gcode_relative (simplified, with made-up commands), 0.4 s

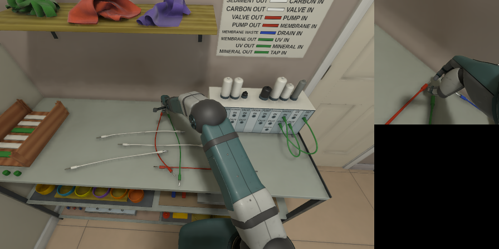R 758 348 873, 20 28 -94, 95 19 25, 10, tips 15 29 124, 15 64 125, 6 44 74. Base. Head 2 48. Camera 19 176 1559, 67 2 -74, 4 -100 0

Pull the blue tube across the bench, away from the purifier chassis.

G91 G1 X28.8 Y-77.4 Z-5.1 A-3.8 B-2.7 C-2.3 S10.7
